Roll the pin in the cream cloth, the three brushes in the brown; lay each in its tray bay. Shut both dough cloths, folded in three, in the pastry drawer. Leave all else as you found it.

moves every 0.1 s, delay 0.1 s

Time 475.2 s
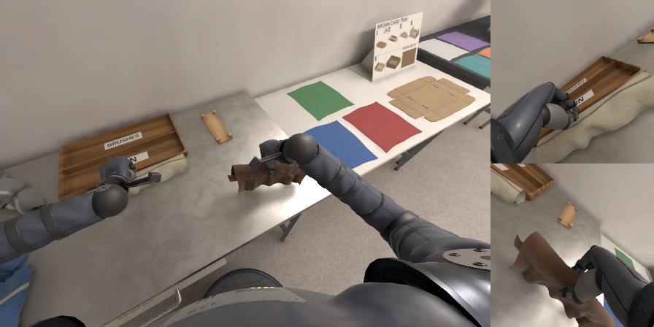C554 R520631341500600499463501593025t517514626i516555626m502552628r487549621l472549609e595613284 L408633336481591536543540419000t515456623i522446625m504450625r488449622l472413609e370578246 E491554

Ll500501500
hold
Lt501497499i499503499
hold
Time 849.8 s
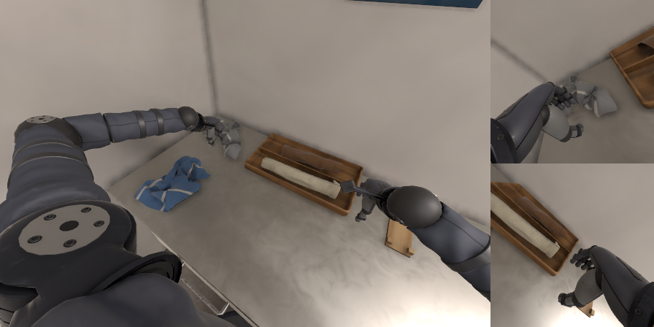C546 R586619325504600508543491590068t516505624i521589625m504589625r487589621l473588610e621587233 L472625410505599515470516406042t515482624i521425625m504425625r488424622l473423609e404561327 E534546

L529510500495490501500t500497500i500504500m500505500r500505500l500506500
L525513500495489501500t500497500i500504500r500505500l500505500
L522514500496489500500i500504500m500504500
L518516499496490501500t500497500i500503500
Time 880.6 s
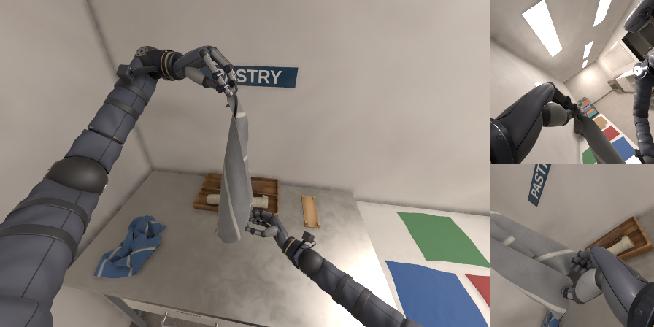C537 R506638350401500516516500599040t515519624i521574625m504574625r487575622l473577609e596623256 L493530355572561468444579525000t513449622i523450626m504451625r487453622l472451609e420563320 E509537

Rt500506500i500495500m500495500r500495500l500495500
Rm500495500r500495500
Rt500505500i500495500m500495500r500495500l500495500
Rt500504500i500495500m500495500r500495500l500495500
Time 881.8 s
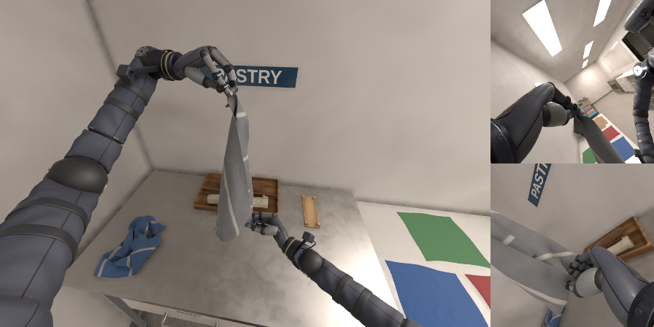C537 R506638350401500516516500599007t515535625i521557626m504557625r487558622l473560609e596623256 L493530355572561468444579525000t513449622i523450626m504451625r487453622l472451609e420563320 E509537

Rt500505500i500494500m500495500r500495500l500495500
Rt500505500i500494500m500495500r500495500l500495500
Rt500505500i500494499m500495500r500495500l500495500
Rt500507499i500494498m500495499r500495500l500495500
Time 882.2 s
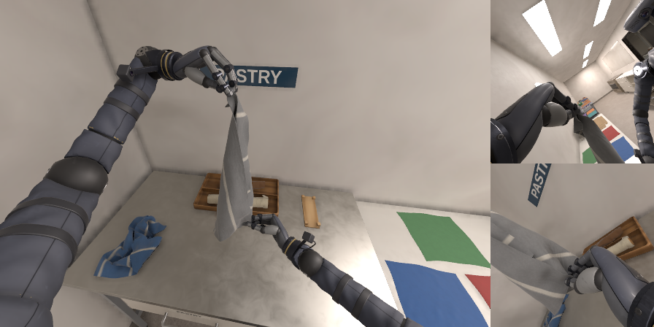C537 R506638350401500516516500599000t515539625i521553626m504551626r487552622l473554609e596623256 L493530355572561468444579525000t513449622i523450626m504451625r487453622l472451609e420563320 E509537

Rt500508499
Rt500509497i499494498m500498499
Rt502520492i498488495m501495497
Rt503530485i498482492m501491495
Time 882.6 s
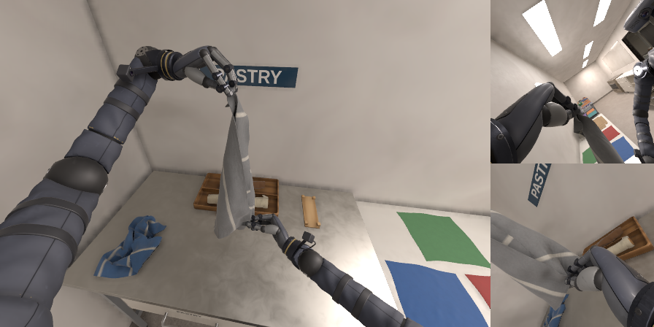C537 R506638350401500516516500599000t515540626i521552626m504550626r487547622l473549609e596623256 L493530355572561468444579525000t513449622i523450626m504451625r487453622l472451609e420563320 E509537

Rt504533484i498481492
Rm501491495
hold
hold
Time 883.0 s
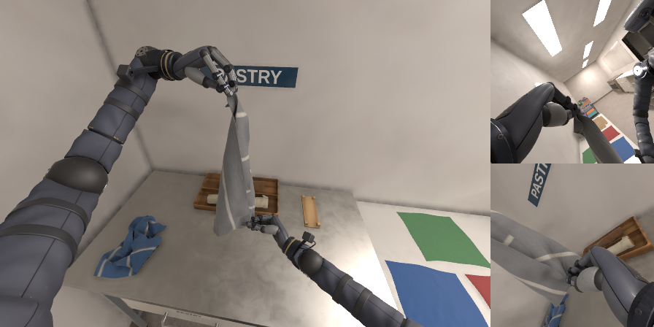C537 R506638350401500516516500599000t514543624i520550626m504549626r487547622l473549609e596623256 L493530355572561468444579525000t513449622i523450626m504451625r487453622l472451609e420563320 E509537

hold
hold
hold
hold
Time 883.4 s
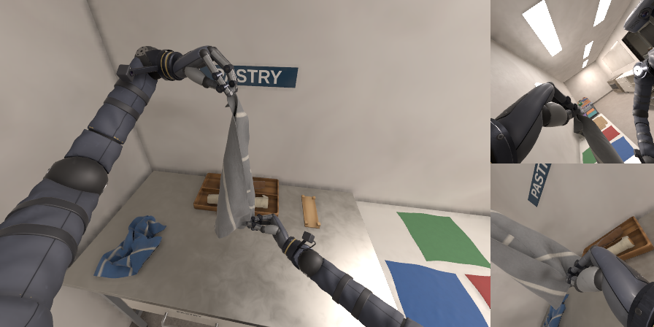C537 R506638350401500516516500599000t515543624i521550626m505549626r487547622l473549609e596623256 L493530355572561468444579525000t513449622i523450626m504451625r487453622l472451609e420563320 E509537

hold
hold
hold
Rt504529485
Rt503521490i499491497m500496497r500503500l499503500
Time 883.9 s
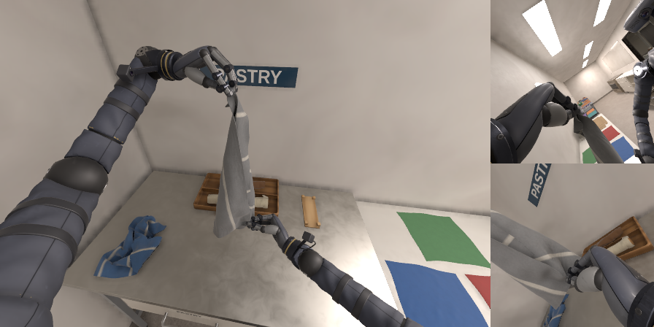C537 R506638350401500516516500599000t515543624i521550626m505549626r487547622l473549609e596623256 L493530355572561468444579525000t513449622i523450626m504451625r487453622l472451609e420563320 E509537

Rt501503497i500502499m499506499r500510501l498511501
Rt500488500i500511500m499510500r500513500l499516500
Rt500485501i500513500m500511500
Rt501485501i500512499m500511500r500507499
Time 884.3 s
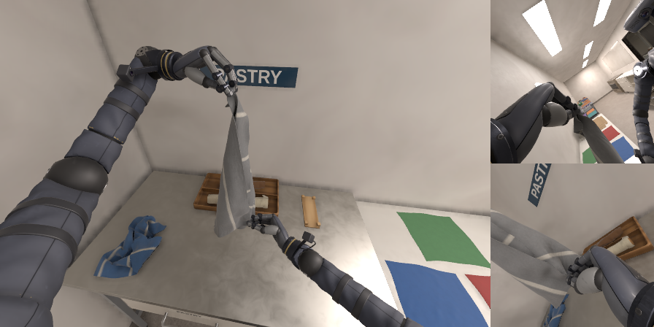C537 R506638350401500516516500599000t514541623i521555626m504555625r487556622l471559610e596623256 L493530355572561468444579525000t513449622i523450626m504451625r487453622l472451609e420563320 E509537

Rt500494500i500506499m500506500r500506500l501503500
Rt500499500i500501500r500504500
hold
hold
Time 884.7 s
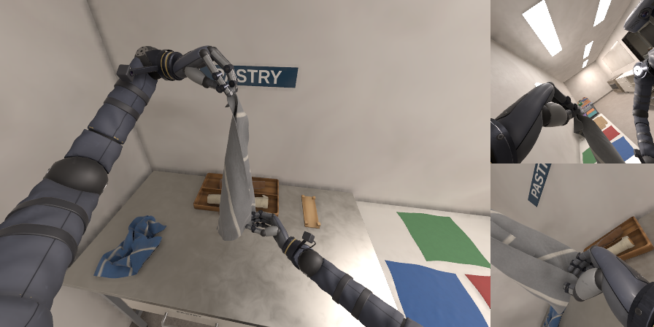C537 R506638350401500516516500599022t515528624i521565625m504564625r487564622l473566610e596623256 L493530355572561468444579525000t513449622i523450626m504451625r487453622l472451609e420563320 E509537

hold
hold
R500500499
R501501499
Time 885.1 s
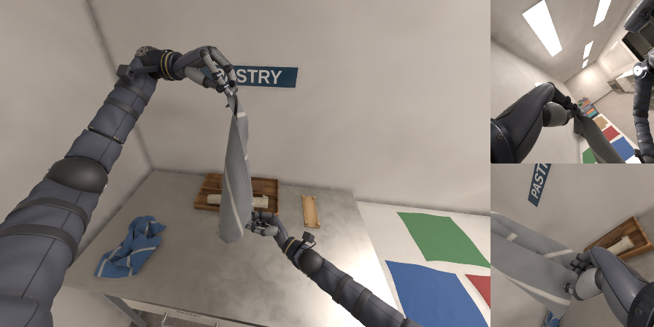C537 R506638350401500516516500599021t515529624i521565626m504564625r487565622l473567610e596623256 L493530355572561468444579525000t513449622i523450626m504451625r487453622l472451609e420563320 E509537

R501503499
R501504499
R501504498501500500500
R502503498
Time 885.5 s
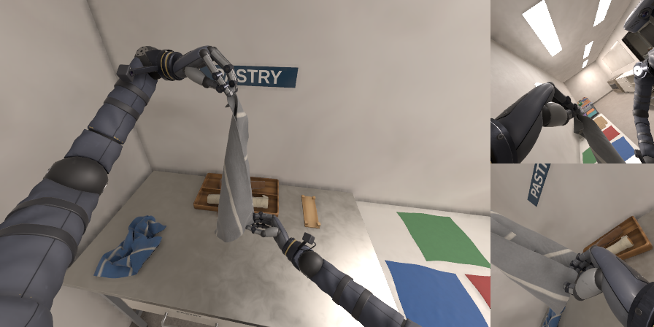C537 R507639350401500516516500599021t515529624i521564626m504564625r487565622l473567610e596623256 L493530355572561468444579525000t513449622i523450626m504451625r487453622l472451609e420563320 E509537

R502502499
R501502500
hold
R500500499
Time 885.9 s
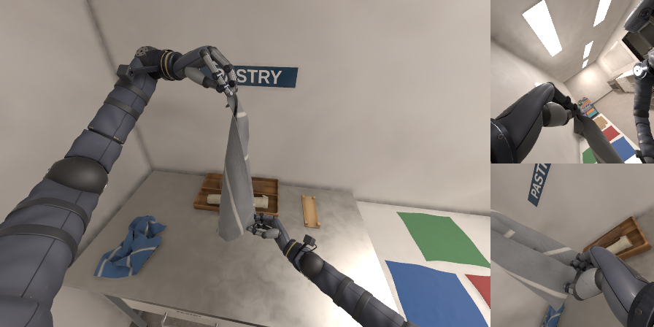C537 R507640349401500516516500599021t515529624i521564626m504564625r487565622l473567610e596624255 L493530355572561468444579525000t513449622i523450626m504451625r487453622l472451609e420563320 E509537

hold
hold
R500500500
hold
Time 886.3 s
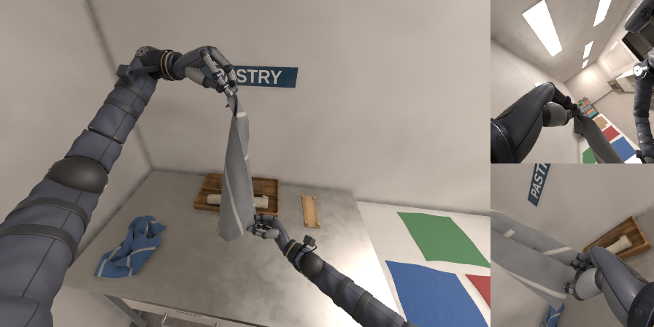C537 R507640349401500516516500599021t515529624i521564626m504564625r487565622l473567610e596624255 L493530355572561468444579525000t513449622i523450626m504451625r487453622l472451609e420563320 E509537

hold
hold
hold
hold
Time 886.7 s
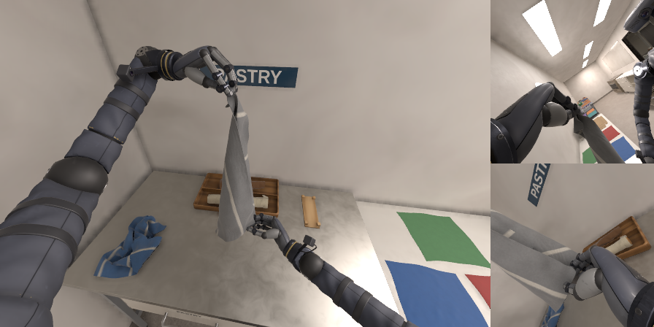C537 R507640349401500516516500599021t515529624i521564626m504564625r487565622l473567610e596624255 L493530355572561468444579525000t513449622i523450626m504451625r487453622l472451609e420563320 E509537

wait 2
Rt500506500i500494500m500495500r500495500l500494500
hold
Ri500494500m500495500r500495500l500494500
Rt500505500i500494500m500495500r500495500l500494500
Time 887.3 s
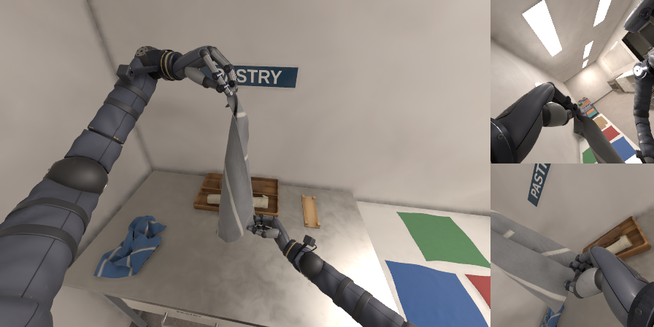C537 R507640349401500516516500599011t515534624i521559626m504560625r487560622l473561610e596624255 L493530355572561468444579525000t513449622i523450626m504451625r487453622l472451609e420563320 E509537

Rt500504500i500494500m500495500r500495500l500494500
Rt500505500i500493500m500495500r500495500l500494500
Rt500505500i500493499m500495500r500495500l500494499
Rt500505500i500493498m500495500r500495500l500494499
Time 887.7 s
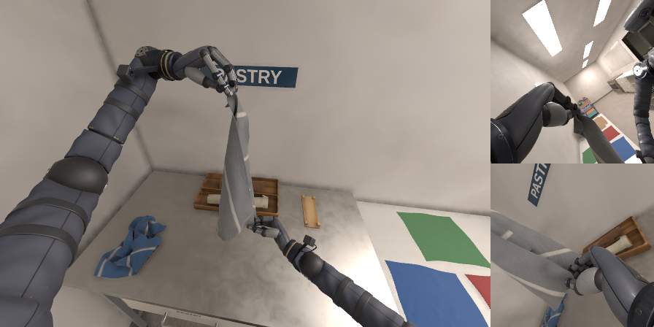C537 R507640349401500516516500599001t515538625i521553626m504555625r487555622l473554610e596624255 L493530355572561468444579525000t513449622i523450626m504451625r487453622l472451609e420563320 E509537

Rt500507499m500494499r500494500
Rt500503499m500493499r500495500
Rt500511496i500494498m501497498
Rt502523492i499488496m501495497
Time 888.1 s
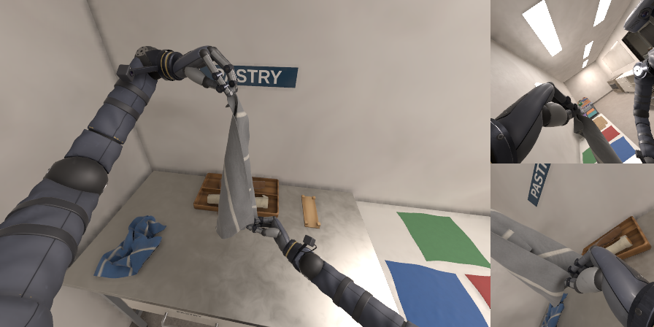C537 R507640349401500516516500599000t515536626i521551626m503550626r487548622l473549609e596624255 L493530355572561468444579525000t513449622i523450626m504451625r487453622l472451609e420563320 E509537

Rt503533485i498483492m501493495
Rt504534484i497481492
hold
hold
